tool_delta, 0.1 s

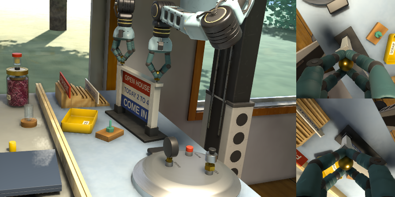R -83 303 1500, 0 100 0, 97 0 -25, 0, tips 19 -5 130, 19 7 130, -19 7 130, -19 -6 130. L 60 302 1270, 0 100 0, -100 0 4, 0, tips 19 6 130, 19 -6 131, -19 -5 131, -19 8 131. Base. Camera 556, 2 30 95, 100 -8 0

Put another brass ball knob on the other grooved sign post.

R500501501500500434500t499503499i500495498m500496499r500503499 L500500501500500434500t500497499i500506498m500505498r500495498 B500500500
